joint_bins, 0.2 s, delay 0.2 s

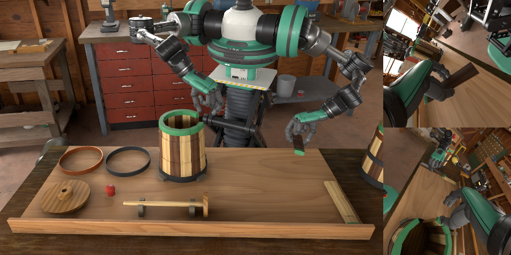R joints 99 23 -89 77 123 -67 -53, 503 47 1016, -1 5 -100, -18 98 5, 33, tips 15 23 124, 23 71 126, 7 71 125, -10 40 66, -22 39 60. L joints -38 52 37 124 102 -71 -86, 321 319 867, 27 -10 -96, -11 98 -14, 28, tips 15 -22 125, 23 -65 125, 6 -65 125, -10 -42 56, -22 -42 51. Torso joints 256. Base. Camera 1251 368 1440, -76 -39 -52, -45 90 -1

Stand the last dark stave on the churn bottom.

111 118 142 111 151 108 93 89 128 128 128 128 128 128 128 128 128 128 128 128 128 128 128 151 129 101 125 137 131 86 34 128 128 128 128 128 128 128 128 128 128 128 128 128 128 128 129 128 128 128
